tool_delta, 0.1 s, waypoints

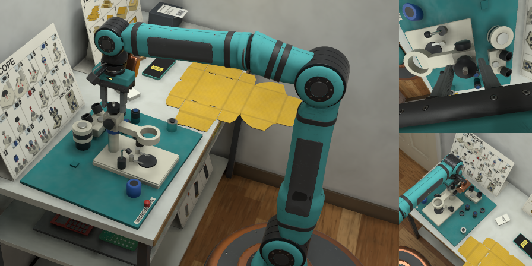R -153 963 1306, 0 100 0, -94 0 34, 47. Camera 1158, 6 62 78, 100 -10 0

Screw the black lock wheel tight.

R499500500499500406500
